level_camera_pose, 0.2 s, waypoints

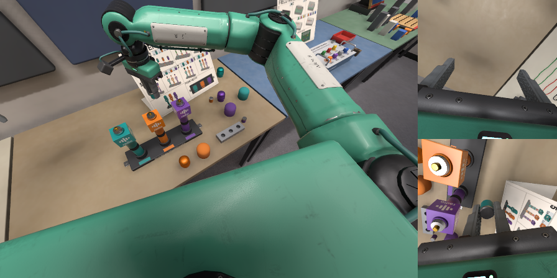R -202 356 402, 1 100 0, -86 0 52, 22. L -554 271 171, 0 100 -1, -58 -1 -82, 110. Base. Camera 568, 0 86 50, 100 0 0
R449589351501600500414500552022 L361568293500600499442499418110 B500500500

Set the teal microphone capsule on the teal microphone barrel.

R442584340500600500414500552012
